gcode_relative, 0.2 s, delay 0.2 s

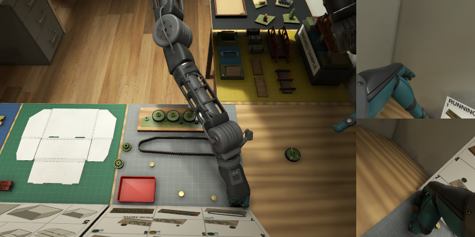R 746 -9 -1, 5 0 -100, 94 34 5, 15, tips 17 26 106, 17 68 107, 6 44 74, -10 40 66. L 751 165 370, 59 -51 -63, -73 -67 -15, 96, tips 15 12 123, 21 -106 124, 4 -106 125, -13 -107 122. Base. Camera 926 -165 748, -52 -3 -86, -2 100 -2

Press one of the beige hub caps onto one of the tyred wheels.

T1 G91 G1 X0.0 Y0.0 Z0.0 A0.0 B0.0 C0.0 S12.9
T1 M100 (thumb) 1.0 2.3 0.4
T1 M100 (index) 0.0 -2.0 0.0
